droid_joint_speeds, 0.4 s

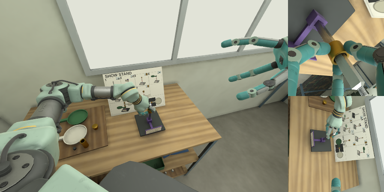R joints 81 35 -38 96 -95 106 -164, 463 -73 1353, -9 84 -54, 95 24 20, 142, tips 0 -82 147, 71 41 147, -71 41 147. L joints 68 54 -82 115 -142 70 73, 531 205 985, 43 -28 -86, 83 49 26, 25, tips 0 21 147, 15 -9 144, -20 -8 147. Torso joints 477. Base. Head 25 42. Camera 100 36 1520, 67 31 -67, 42 -91 0

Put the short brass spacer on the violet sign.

[0.00, 0.00, 0.00, 0.00, 0.00, 0.00, 0.00, 0.00, 0.000, 0.000, 0.000, 0.000, 0.000, 0.000, 0.000, 0.000, 0.000, -0.26, -0.05, 0.00, -0.15, -0.16, -0.26, 0.07, 0.93, 0.000, 0.000, 0.000, 0.000, 0.000, 0.000, 0.002, -0.001, -0.002, 0.000, 0.000, 0.000, 0.000, 0.00, 0.00]
